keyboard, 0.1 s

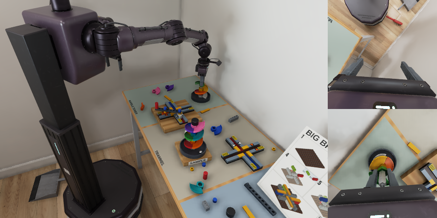R 222 687 1202, 0 100 -1, -29 -1 -96, 28. L -353 665 1405, 0 100 0, -81 0 58, 110. Base. Camera 797, -1 59 81, 100 2 0

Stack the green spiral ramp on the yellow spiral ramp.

R> f3 z12
